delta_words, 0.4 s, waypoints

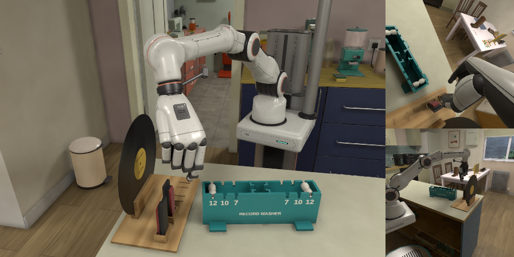R -30 428 681, -13 97 19, 42 22 -88, 31, tips 22 31 176, 22 103 178, 9 62 105, -14 57 94, -31 56 84. Base. Camera 1491, -1 43 90, 100 2 0

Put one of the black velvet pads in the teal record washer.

R left 48 down 29 near 28 tipnear 9 cw 26 tipright 1 close 1t500500500i500499500m500500500r500500500l500500500 B500500500
